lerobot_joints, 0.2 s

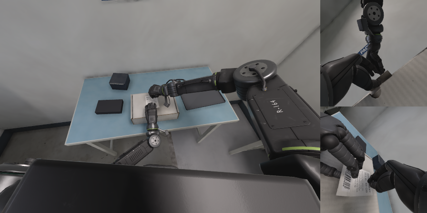R joints 85 13 -125 81 33 -7 46, 545 74 115, 26 13 -96, 26 94 20, 0, tips 10 37 102, 19 41 105, 3 42 105, -11 42 103, -23 58 92. L joints -3 11 -46 90 74 58 -69, 475 66 108, 90 13 -42, -42 -6 -91, 17, tips 13 -23 104, 18 -53 106, 3 -52 105, -11 -53 102, -23 -55 92. Torso joints 824. Base. Head 4 58. Camera 123 5 680, 53 3 -85, 6 -100 0
{"right_j1.pos": 85.1, "right_j2.pos": 12.6, "right_j3.pos": -125.1, "right_j4.pos": 80.6, "right_j5.pos": 33.3, "right_j6.pos": -6.9, "right_j7.pos": 46.5, "right_grip.pos": 0, "right_thumb_x.pos": 10.4, "right_thumb_y.pos": 37.3, "right_thumb_z.pos": 102.5, "right_index_x.pos": 18.8, "right_index_y.pos": 40.7, "right_index_z.pos": 105.0, "right_middle_x.pos": 2.6, "right_middle_y.pos": 42.5, "right_middle_z.pos": 105.4, "right_ring_x.pos": -10.8, "right_ring_y.pos": 41.8, "right_ring_z.pos": 102.5, "right_little_x.pos": -23.0, "right_little_y.pos": 58.4, "right_little_z.pos": 91.6, "left_j1.pos": -3.1, "left_j2.pos": 11.1, "left_j3.pos": -45.7, "left_j4.pos": 89.6, "left_j5.pos": 73.9, "left_j6.pos": 57.7, "left_j7.pos": -69.4, "left_grip.pos": 22, "left_thumb_x.pos": 12.9, "left_thumb_y.pos": -22.9, "left_thumb_z.pos": 104.3, "left_index_x.pos": 17.8, "left_index_y.pos": -53.2, "left_index_z.pos": 105.7, "left_middle_x.pos": 3.1, "left_middle_y.pos": -52.3, "left_middle_z.pos": 104.9, "left_ring_x.pos": -10.6, "left_ring_y.pos": -53.1, "left_ring_z.pos": 102.2, "left_little_x.pos": -23.5, "left_little_y.pos": -54.5, "left_little_z.pos": 91.7, "t1.pos": 823.9, "forward.pos": 0.0, "left.pos": 0.0, "turn_left.pos": 0.0, "pan.pos": 3.6, "tilt.pos": 57.8}

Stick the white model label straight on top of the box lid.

{"right_j1.pos": 82.7, "right_j2.pos": 15.5, "right_j3.pos": -122.1, "right_j4.pos": 84.7, "right_j5.pos": 30.4, "right_j6.pos": -10.4, "right_j7.pos": 45.5, "right_grip.pos": 0, "right_thumb_x.pos": 11.4, "right_thumb_y.pos": 37.3, "right_thumb_z.pos": 102.5, "right_index_x.pos": 18.6, "right_index_y.pos": 40.2, "right_index_z.pos": 105.5, "right_middle_x.pos": 3.0, "right_middle_y.pos": 40.9, "right_middle_z.pos": 105.4, "right_ring_x.pos": -10.8, "right_ring_y.pos": 42.8, "right_ring_z.pos": 102.6, "right_little_x.pos": -22.6, "right_little_y.pos": 58.2, "right_little_z.pos": 91.6, "left_j1.pos": -3.1, "left_j2.pos": 11.0, "left_j3.pos": -45.7, "left_j4.pos": 89.6, "left_j5.pos": 73.9, "left_j6.pos": 57.7, "left_j7.pos": -69.5, "left_grip.pos": 19, "left_thumb_x.pos": 11.9, "left_thumb_y.pos": -24.7, "left_thumb_z.pos": 104.3, "left_index_x.pos": 17.8, "left_index_y.pos": -53.2, "left_index_z.pos": 105.7, "left_middle_x.pos": 3.1, "left_middle_y.pos": -52.4, "left_middle_z.pos": 104.9, "left_ring_x.pos": -10.5, "left_ring_y.pos": -53.2, "left_ring_z.pos": 102.2, "left_little_x.pos": -23.6, "left_little_y.pos": -53.8, "left_little_z.pos": 91.9, "t1.pos": 824.0, "forward.pos": -0.1, "left.pos": 0.0, "turn_left.pos": 0.0, "pan.pos": 3.6, "tilt.pos": 57.8}
